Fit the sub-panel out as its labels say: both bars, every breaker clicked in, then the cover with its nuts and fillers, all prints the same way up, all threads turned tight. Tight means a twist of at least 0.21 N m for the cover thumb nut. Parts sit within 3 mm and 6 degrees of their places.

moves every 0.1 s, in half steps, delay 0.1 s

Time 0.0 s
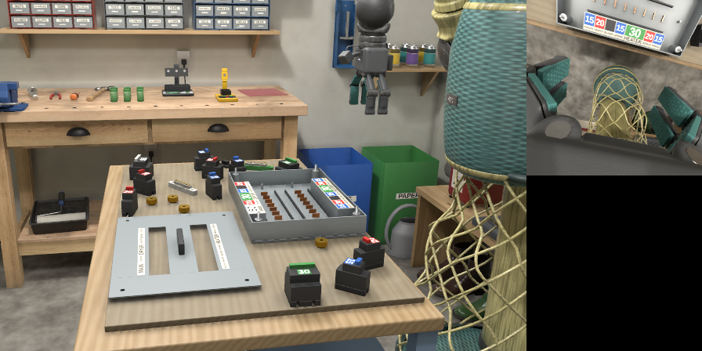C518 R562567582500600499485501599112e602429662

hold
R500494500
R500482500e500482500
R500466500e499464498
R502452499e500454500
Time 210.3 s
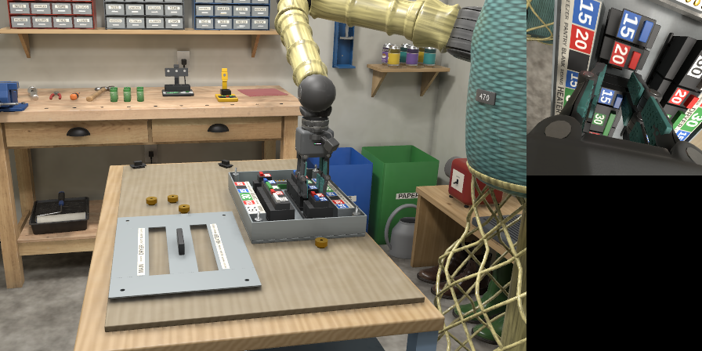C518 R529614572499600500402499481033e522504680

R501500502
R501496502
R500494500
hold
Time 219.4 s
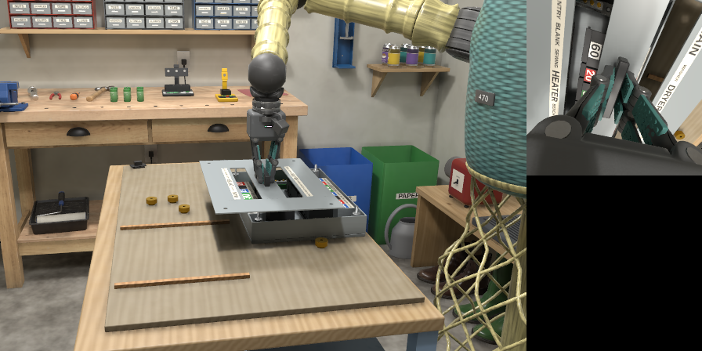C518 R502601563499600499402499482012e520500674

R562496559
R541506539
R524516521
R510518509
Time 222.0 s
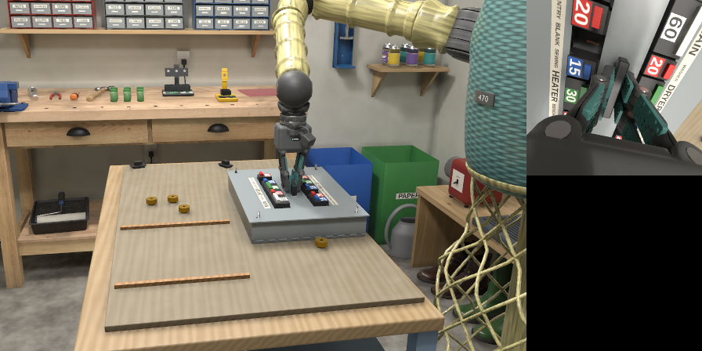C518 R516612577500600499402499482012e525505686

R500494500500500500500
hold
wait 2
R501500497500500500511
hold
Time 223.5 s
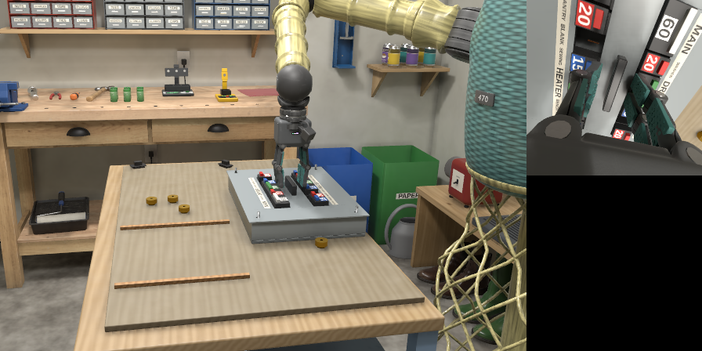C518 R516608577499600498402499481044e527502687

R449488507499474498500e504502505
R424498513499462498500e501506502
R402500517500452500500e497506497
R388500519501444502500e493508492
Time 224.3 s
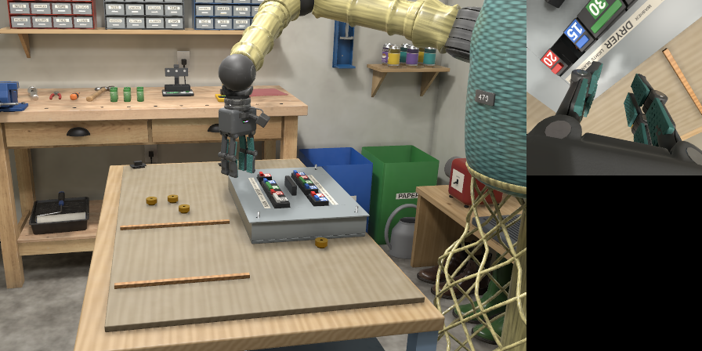C518 R483604583501600499427500431044e526504686

R378498521501438502500e478516467
R384498519501440502500e478518465
R402506517501448502500
R425512511499460504500
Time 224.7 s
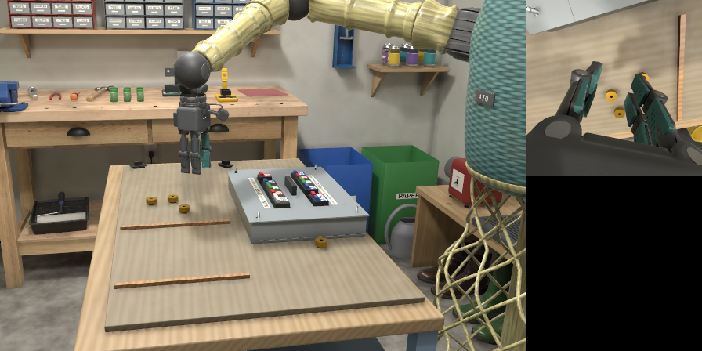C518 R454604588502600500471500404044e521507679

R452526508499474504500
R473540503501486502500
R489542499
R497528499
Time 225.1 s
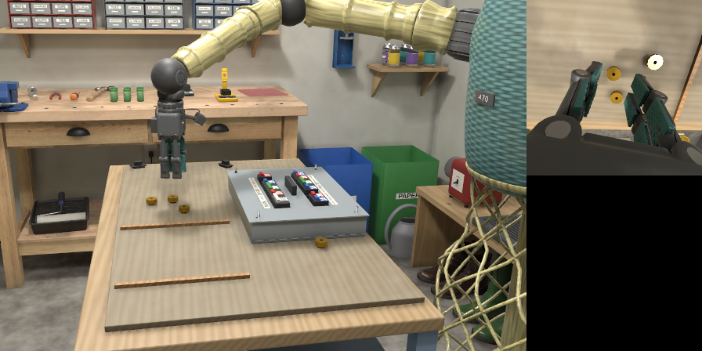C518 R442609590501600500492500400044e518511673

R502512499
hold
hold
hold
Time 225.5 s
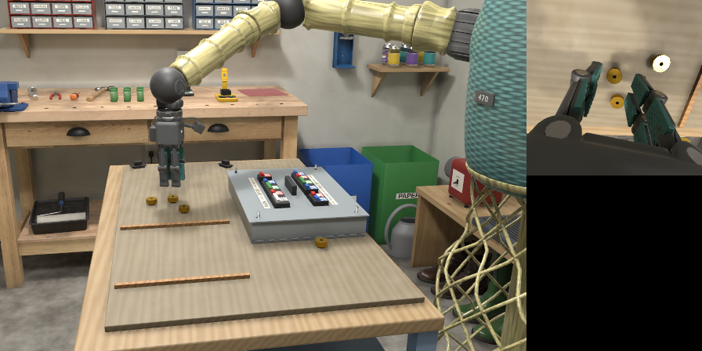C518 R442613590501600500493500400044e517512672

R499504498501494502500e501508504
R502510499501488502500
R502524499500486500500
R499538498501488502500
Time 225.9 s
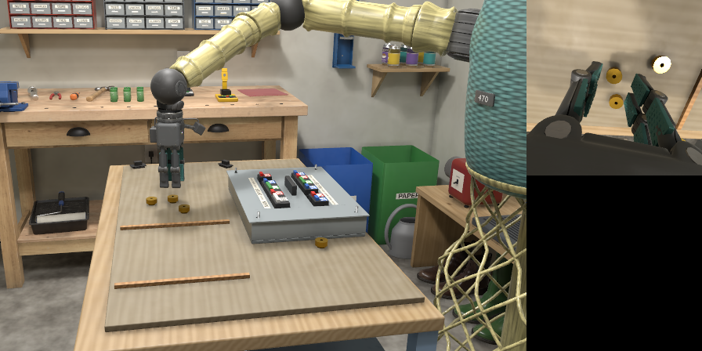C518 R442614590500600500497500400044e517514673

R501546497501492502500
R502544499
R502530499e497520497
R500514500
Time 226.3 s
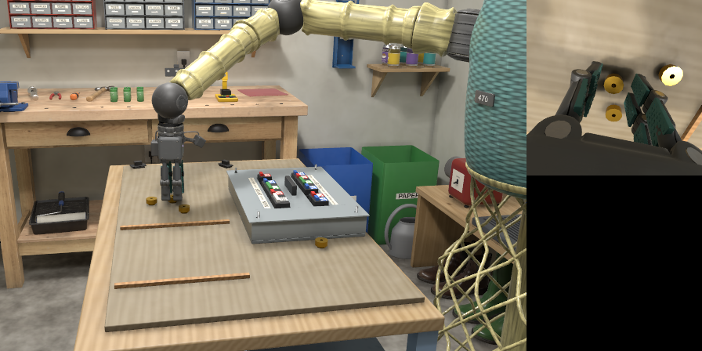C518 R442624590500600500503500400044e516517671

hold
hold
R501500497500500500473
hold
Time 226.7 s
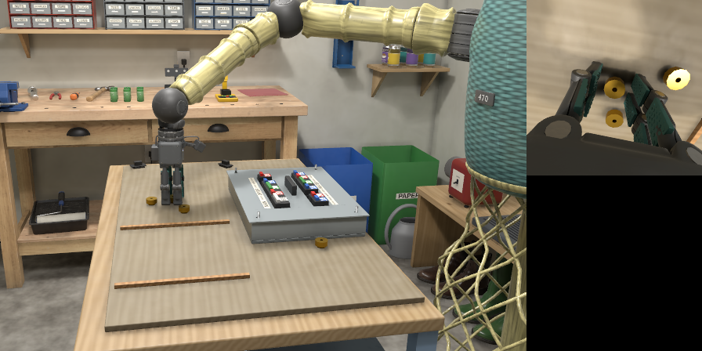C518 R442626590500600500503500400044e516519671

hold
R502498499
hold
R502494499
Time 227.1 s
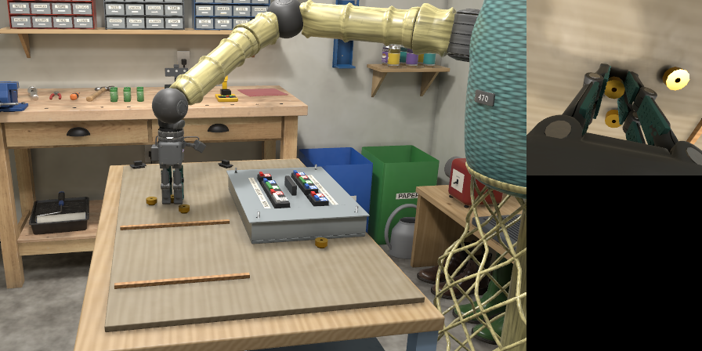C518 R442626590500600500503500400023e516519670

R500486500500500500490
R500470500
R501454497
R501446497
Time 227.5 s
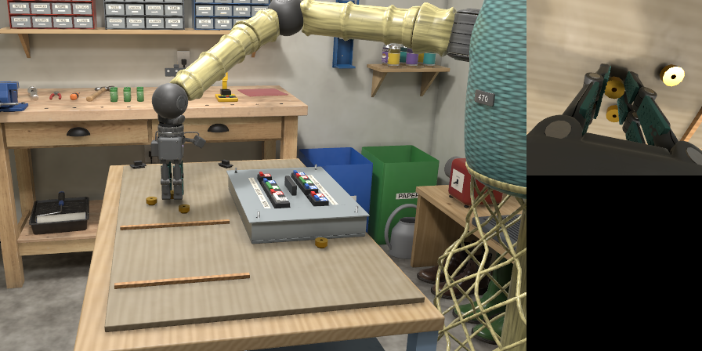C518 R442622590500600500503500400023e516517671

R500446500e505484509
R500464500e505492509
R500482500
R499492498
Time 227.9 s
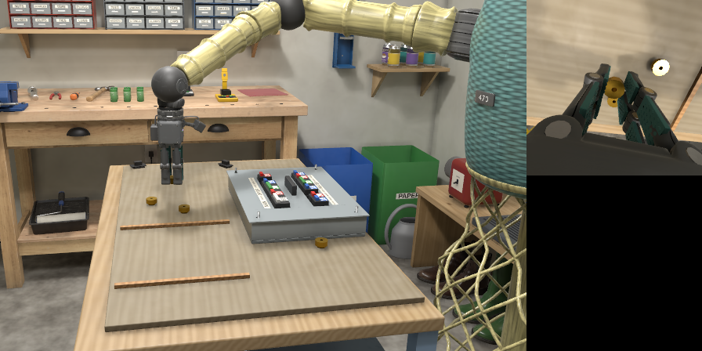C518 R442612590500600500503500400023e517513673

hold
hold
hold
R502492499
R504482501
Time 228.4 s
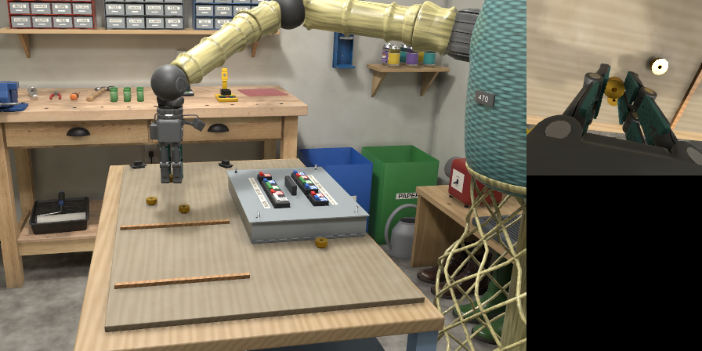C518 R442612590500600500503500400023e517512673

R510464505500498500500
R520452510500494500500
R541458522500488500500e526480544
R565476535500480500500e533492560
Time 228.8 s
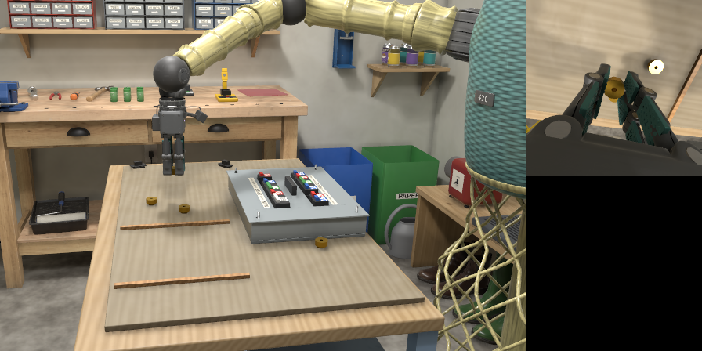C518 R443607591499600500504500400023e519509676

R586490549499474498500e549498582
R604498557499468498500e558502590
R609500558501468497500e562506589
R604498555501470497500e561508580
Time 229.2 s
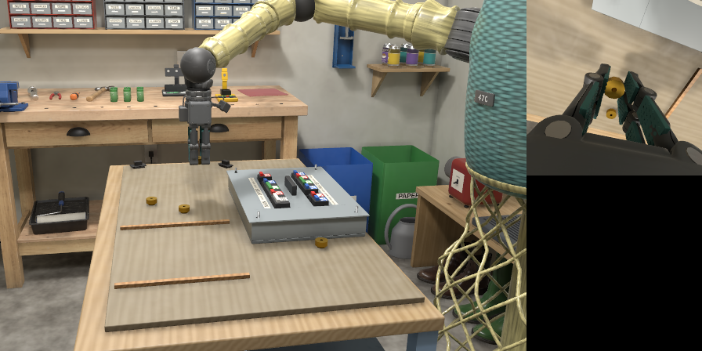C518 R461602601499600500523500403023e529508693

R583504544501474497500e551510563
R562512532499480498500
R536516519499488498500
R518516509
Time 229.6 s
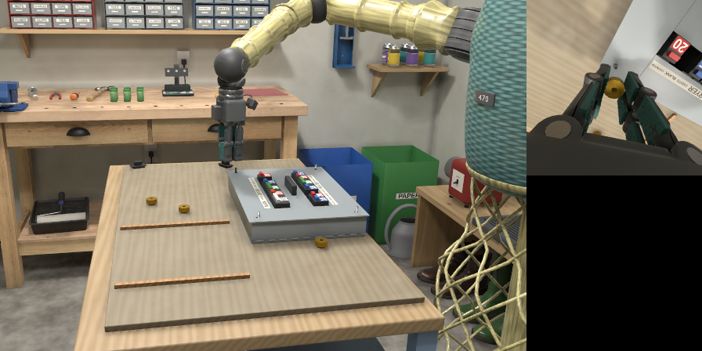C518 R478603610499600500540500408023e541510707

R507512502
hold
hold
hold
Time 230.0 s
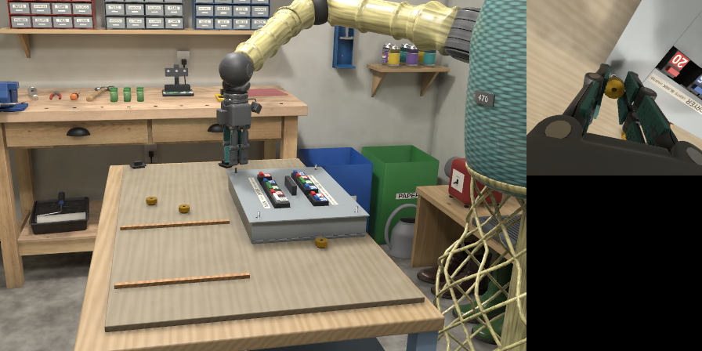C518 R481606612500600500543500410023e542511708

hold
R501500502
R503504501
R502510499
R502514499
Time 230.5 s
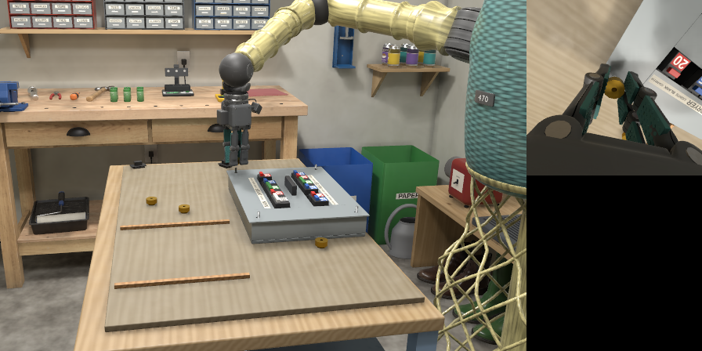C518 R481607612500600500543500410023e542511709

R500514500
R499514498
R501514497
R502512499
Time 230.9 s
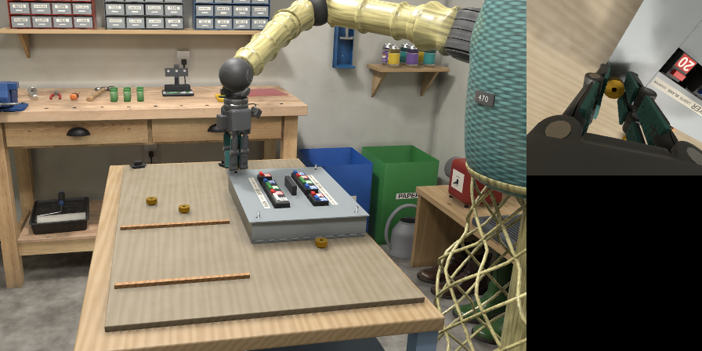C518 R481610612500600500543500410023e541511708

R500508500
hold
hold
R500500500500524500507e501508502
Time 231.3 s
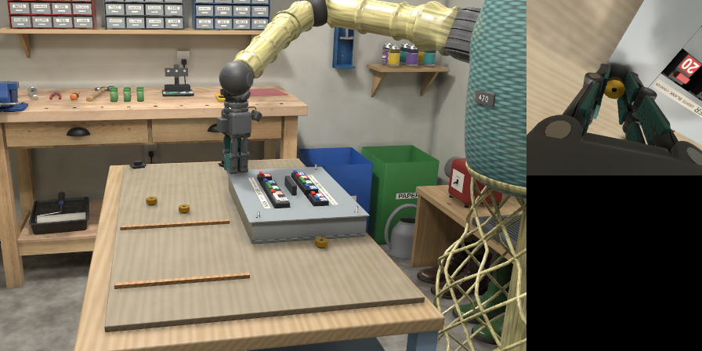C518 R481612612500600500543500410023e541512708

R500500500500550500500
R500500500500574500500
R500500500502592499500e500498500
R500500500502600499500
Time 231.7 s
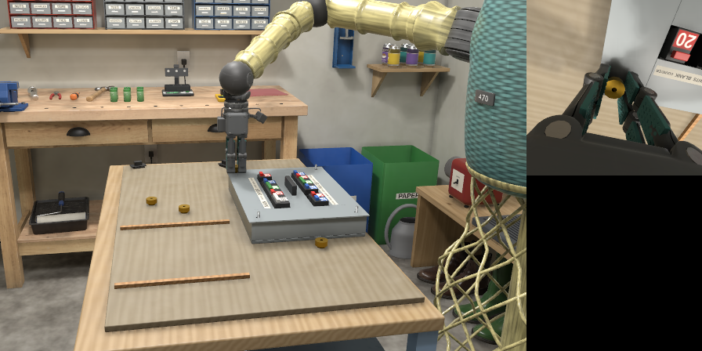C518 R481612612500600500512500401023e541512708

R500500500500602500500e500502500
R500498500500602500500
R500498500500602500500e500502500
R500498500500602500500
